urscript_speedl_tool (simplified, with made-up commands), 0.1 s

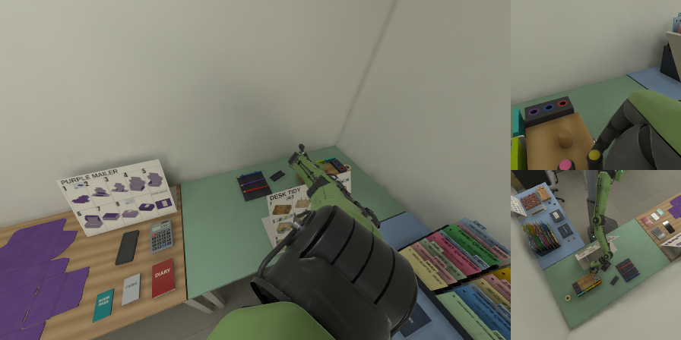R 333 675 654, 20 81 55, 94 -1 -34, 14, tips 15 27 124, 15 67 126, 6 44 74, -10 40 66. Base. Head -49 46. Camera 833, 0 72 70, 100 0 0

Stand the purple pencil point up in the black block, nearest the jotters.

speedl(in_tool([0.073, -0.001, -0.097, 0.00, 0.00, 0.00]), a=5)
rq_move(219)
set_thumb([0.000, 0.000, 0.000])
set_index([0.000, 0.000, 0.000])
set_middle([0.000, 0.000, 0.000])
set_ring([0.000, 0.000, 0.000])
set_base([0.000, 0.000, 0.00])
set_head([0.00, 0.00])
